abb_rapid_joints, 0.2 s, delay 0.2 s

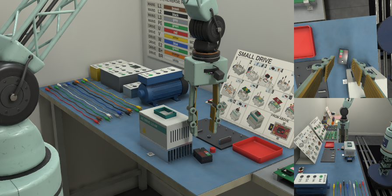R joints -5 41 117 1 23 109, 705 63 121, -1 1 -100, -97 26 1, 58. Torso joints 191. Base. Camera -235 -977 734, 53 78 -34, 82 -57 -3
MoveAbsJ [-5.1,41.2,116.6,1.4,22.8,108.6], vmax, fine, tool0;
g_MoveTo 58.2;
Set_torso [191.0];
Set_base [0.0,0.0,0.0];

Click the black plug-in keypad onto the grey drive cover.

MoveAbsJ [-5.4,45.0,117.3,0.2,17.7,109.9], vmax, fine, tool0;
